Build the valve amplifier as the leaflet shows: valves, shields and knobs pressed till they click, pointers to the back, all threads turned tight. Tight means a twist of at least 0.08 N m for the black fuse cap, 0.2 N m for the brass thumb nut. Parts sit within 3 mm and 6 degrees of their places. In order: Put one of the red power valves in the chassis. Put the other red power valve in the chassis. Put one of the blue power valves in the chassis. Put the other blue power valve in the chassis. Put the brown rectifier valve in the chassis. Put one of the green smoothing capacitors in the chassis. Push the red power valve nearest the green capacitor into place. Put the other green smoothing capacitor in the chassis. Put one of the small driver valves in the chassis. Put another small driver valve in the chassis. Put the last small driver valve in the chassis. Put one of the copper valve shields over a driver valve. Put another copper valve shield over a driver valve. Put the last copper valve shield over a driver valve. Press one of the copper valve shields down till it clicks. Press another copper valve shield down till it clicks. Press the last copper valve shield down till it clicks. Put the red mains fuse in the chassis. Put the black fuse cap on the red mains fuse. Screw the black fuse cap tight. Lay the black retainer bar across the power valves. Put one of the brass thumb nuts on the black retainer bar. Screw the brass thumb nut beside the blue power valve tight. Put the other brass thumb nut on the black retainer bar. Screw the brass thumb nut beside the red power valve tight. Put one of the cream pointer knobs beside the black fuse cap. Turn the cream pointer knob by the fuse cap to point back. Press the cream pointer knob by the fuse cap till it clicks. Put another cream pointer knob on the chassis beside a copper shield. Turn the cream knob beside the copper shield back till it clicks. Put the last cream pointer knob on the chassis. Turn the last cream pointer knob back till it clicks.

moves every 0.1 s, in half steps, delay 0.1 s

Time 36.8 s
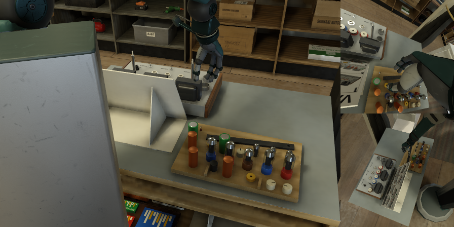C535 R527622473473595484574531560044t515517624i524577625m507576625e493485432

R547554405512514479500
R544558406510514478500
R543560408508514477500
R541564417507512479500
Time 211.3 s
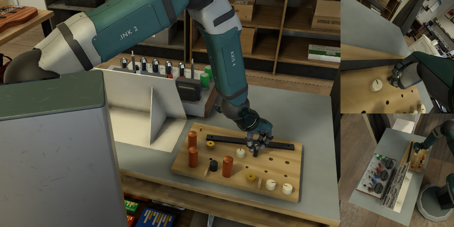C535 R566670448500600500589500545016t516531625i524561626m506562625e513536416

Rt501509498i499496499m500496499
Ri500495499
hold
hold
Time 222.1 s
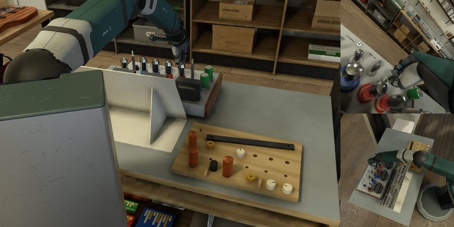C535 R510652558500600500538500592014t515531624i524559626m506562625e474555459

R500508500
Rt501508498
Ri499496499
Rt500507498
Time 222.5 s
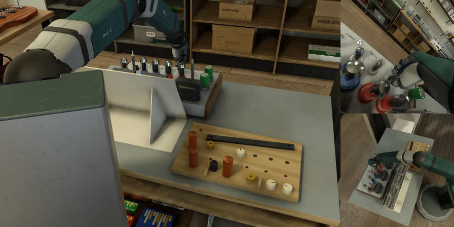C535 R510654558500600500538500592014t516532625i524559625m506561625e474557459

Rm500497499
hold
R500504500
R498506499
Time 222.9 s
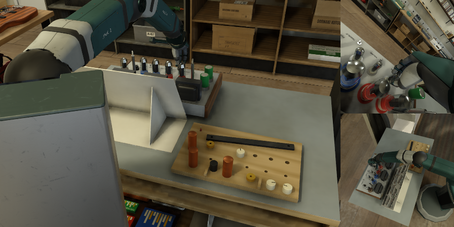C535 R510654558500600500538500592014t515532625i523559626m506562625e474557459

R499508497
R500506500
hold
hold
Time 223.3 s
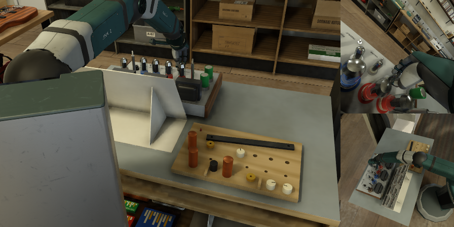C535 R510655558500600500538500592014t515532624i523559626m506562625e474558459

Rt501509497i499495498m500496498
Rt501510497i499494498m500495498
Rt501511497
R501504498
hold
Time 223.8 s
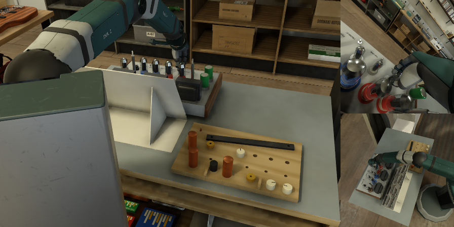C535 R510655558500600500538500592013t515532624i523559625m506561625e474558459

R498506499
R498506499
hold
hold
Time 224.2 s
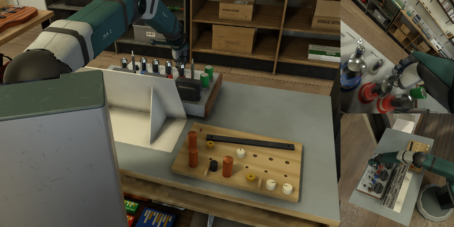C535 R510655558500600500538500592013t515532624i523559625m506561625e474558459

R501496498
R503490499
R502490501
hold
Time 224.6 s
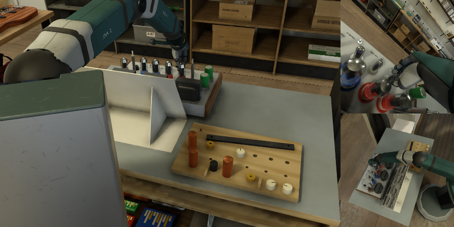C535 R510654558500600500538500592013t515532624i523559625m506561625e474557459

R500502500
R500508500
R500508500
R500506500
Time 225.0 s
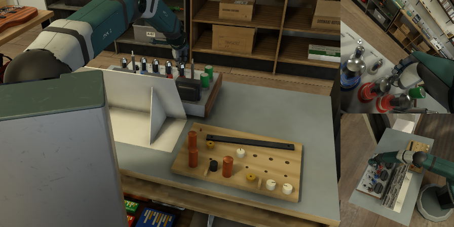C535 R511654558500600500538500592013t515532624i523559625m506562625e474557459

hold
hold
R501498498
R499492497
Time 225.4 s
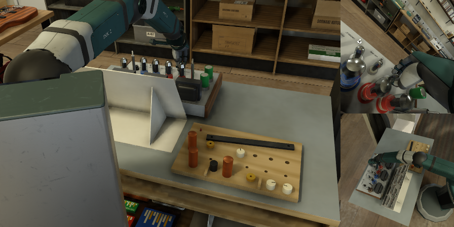C535 R511655558500600500538500592013t515532624i523559625m506562625e474558459

R496492498
R496494500500498500500
R496498500
hold
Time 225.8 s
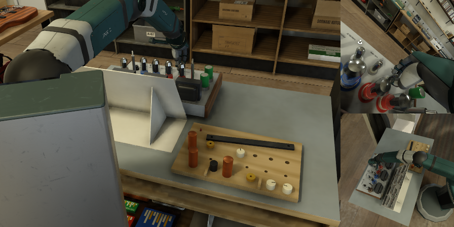C535 R510654558500600500538500593013t515532624i523559625m506562625e474556459

R500504500
R500508500
R500510500
hold
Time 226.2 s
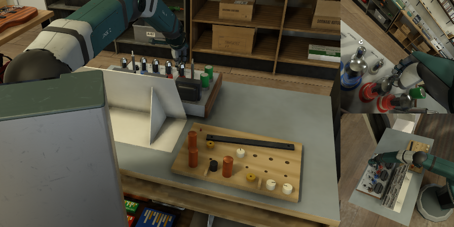C535 R510654558500600500538500593013t515532624i523559625m506562625e474557459

hold
R500494500
R501486503
R500490504
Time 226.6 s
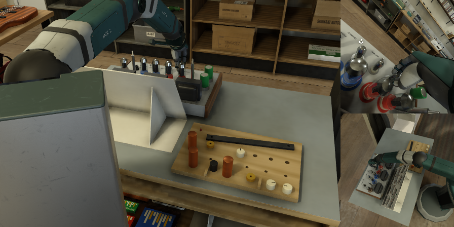C535 R510655558500600500538500593013t515532624i523559625m506562625e474557459

R499500506
R499506506
R501506503
hold
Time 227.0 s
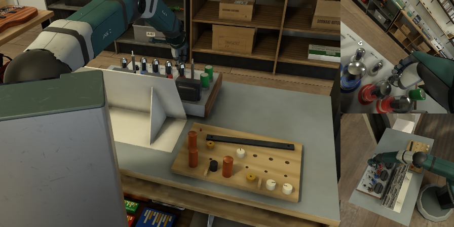C535 R510654559500600500538500593013t515532624i523559625m506562625e474558459

hold
hold
R503498499
R506494496
hold
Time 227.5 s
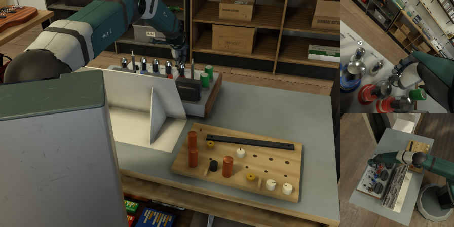C535 R510654559500600500538500593013t515532624i523559625m506562625e474558459

hold
R500504500500500500500
R500508500
R501510498
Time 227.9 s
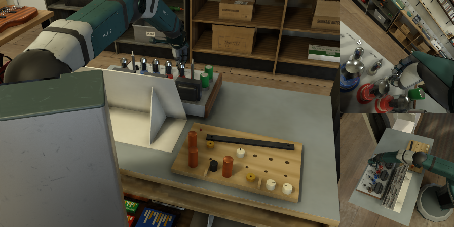C535 R511654558500600500538500593013t515532624i523559625m506562625e474558459

hold
R500504500
hold
R500504500
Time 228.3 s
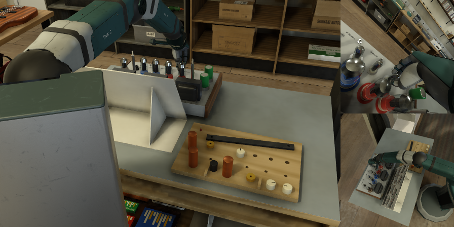C535 R511655558500600500538500593013t515532624i523559625m506562625e474558459

hold
R500502500
R497496501
R497492501
R499492502
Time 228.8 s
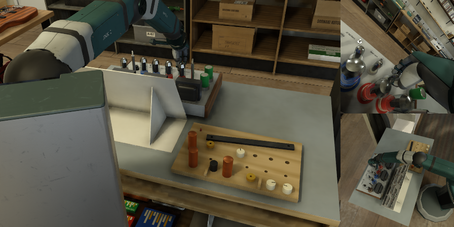C535 R510655558500600500538500593013t515532624i523559625m506562625e474558459

hold
R500502500
R500508500
R500508500
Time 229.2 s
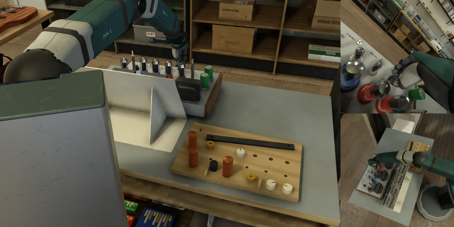C535 R510654558500600500538500593013t515532624i523559625m506562625e474558459

R500506500
hold
hold
hold
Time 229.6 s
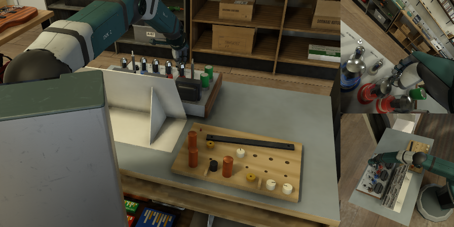C535 R510655558500600500538500593013t515532624i523559625m506562625e474559459

R498496499
R496492498
R496492498
hold
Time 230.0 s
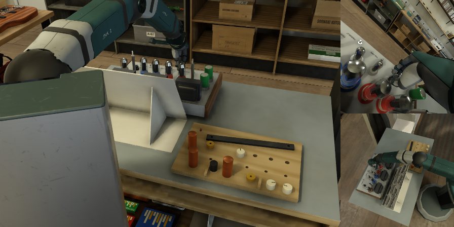C535 R510654558500600500538500593013t515532624i523559625m506562625e474557459

R500502500
R499508502
R500508500
R500506500
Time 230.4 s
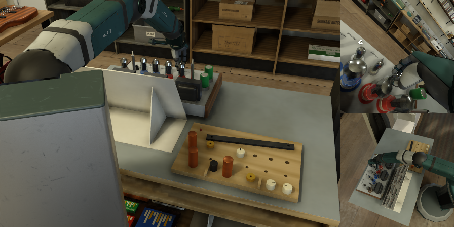C535 R510655558500600500538500593013t515532624i523559625m506562625e474558459

hold
hold
R500498500
R501492498
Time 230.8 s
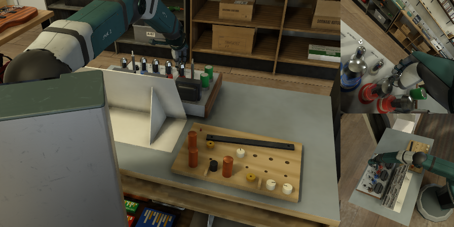C535 R510655558500600500538500593013t515532624i523559625m506562625e474558459

R504490497
R504494495
R504498497
hold
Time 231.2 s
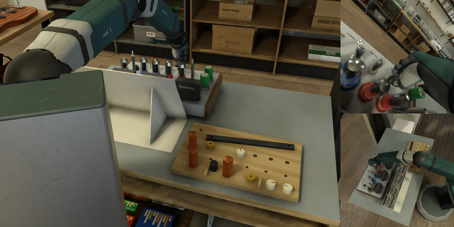C535 R510654558500600500538500593013t515532624i523559625m506562625e474556459

R500504500
R500508500
R500508500
R500506500
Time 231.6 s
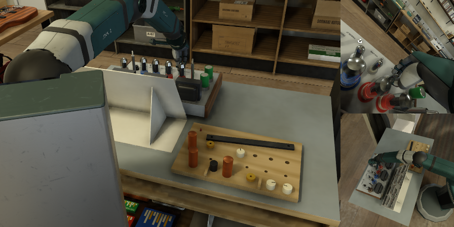C535 R511655558500600500538500593013t515532624i523559625m506562625e474557459

hold
hold
R502496501
R504490502
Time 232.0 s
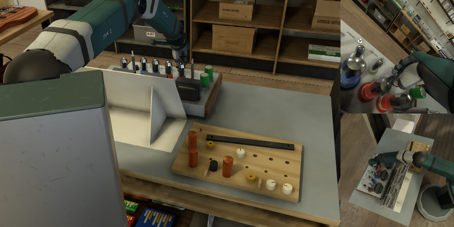C535 R511655558500600500538500593013t515532624i523559625m506562625e474558459

hold
hold
R500504500
R500508500
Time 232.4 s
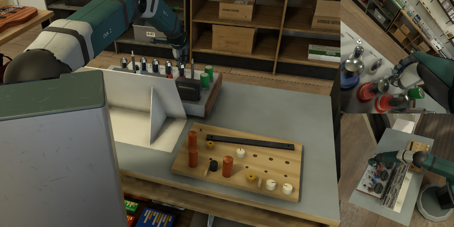C535 R511654558500600500538500593013t515532624i523559625m506562625e474557459

R500508500
R500506500
hold
hold
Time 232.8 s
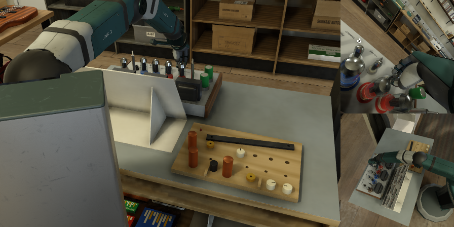C535 R511655558501600500538500593013t515532624i523559625m506562625e474558459

R500498500
R498492499
R496492498
R495494497
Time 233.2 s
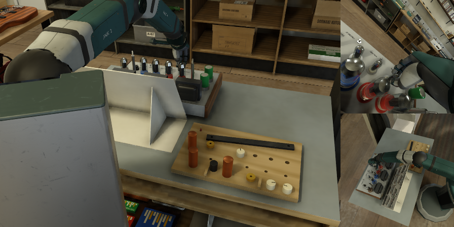C535 R511654558500600500538500593013t515532624i523559625m506562625e474558459

hold
R498500499
R499504497
R500508500
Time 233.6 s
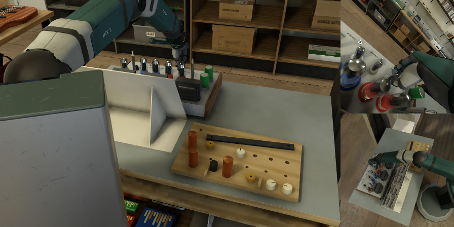C535 R510654558500600500538500593013t515532624i523559625m506562625e474556459

R500508500
R500506500
R500504500
hold
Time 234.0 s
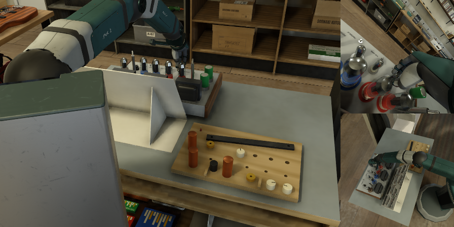C535 R510655557500600500538500593013t515532624i523559625m506562625e474557459

hold
R502496501
R504490502
R503490504
R502496501
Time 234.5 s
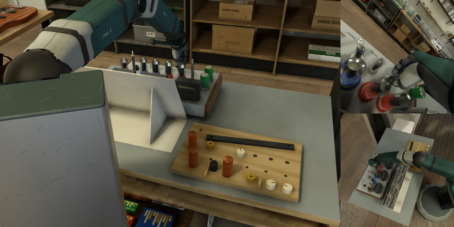C535 R511654558500600500538500593013t515532624i523559625m506562625e474557459

R500504500
R500510500
R500510500
R500506500
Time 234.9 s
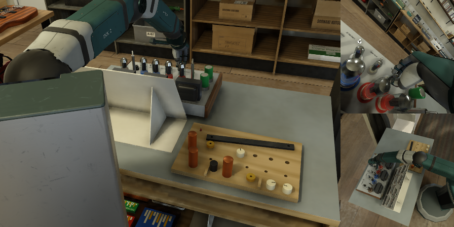C535 R511655558500600500538500593013t515532624i523559625m506562625e474558459

R500504500
hold
hold
Rt501513496i499493497m500493497
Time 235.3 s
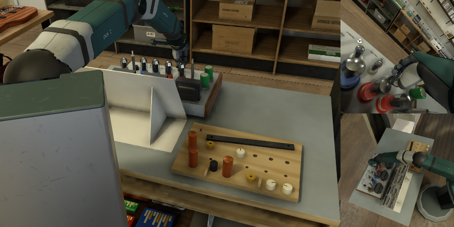C535 R511655558500600500538500593013t515532624i523559625m506562625e474558459

Rt502522492i498488495m500489495
Rt503529488i498485494m499486494
Rt504530487i497485494m499486494
Rm499485493
